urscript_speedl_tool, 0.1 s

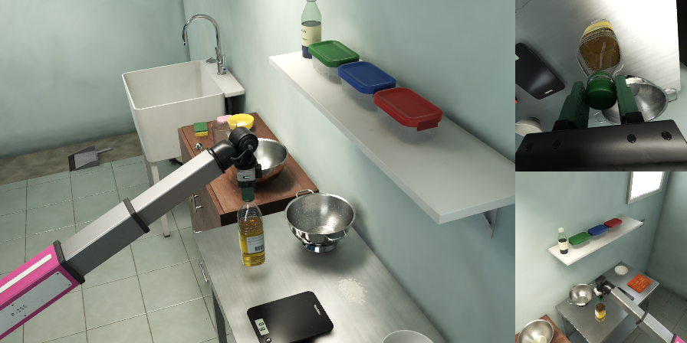R -86 977 1447, 0 100 1, -4 -1 100, 36. Camera 1255, -3 53 85, 100 6 0

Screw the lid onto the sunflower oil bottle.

speedl(in_tool([0.000, -0.001, 0.017, 0.01, -0.01, 1.05]), a=5)
rq_move(255)
